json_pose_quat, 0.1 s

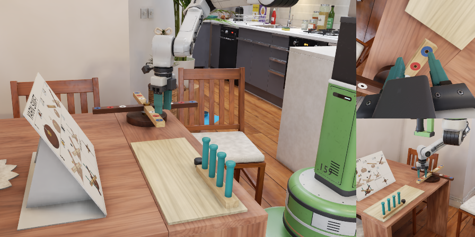R 646 -185 107, 0 -1 -100, 78 63 0, 49. Base. Camera 1037 975 485, -34 -88 -32, -93 36 2
{"arm": {"position": [0.646, -0.185, 0.107], "rotation": [0.001, 0.430, 0.903, -0.003], "gripper": 0.049}, "base": [0.000, 0.000, 0.000]}

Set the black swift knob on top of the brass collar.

{"arm": {"position": [0.645, -0.158, 0.108], "rotation": [0.001, 0.354, 0.935, -0.003]}}
